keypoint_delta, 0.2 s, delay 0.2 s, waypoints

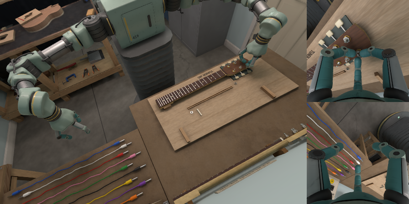R -445 574 244, 0 100 0, 70 0 71, 80, tips 0 -48 147, 42 24 147, -42 24 147. L 433 682 628, -11 99 0, 95 10 28, 12, tips 0 14 133, 12 -7 132, -12 -7 132. Base. Camera 739, -14 84 52, 99 16 0

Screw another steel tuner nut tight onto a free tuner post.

R500500500503500503496500497t500499500i500500500m500500500 L501505500476497517520502483t500500500i500500500m500500500 B500500500
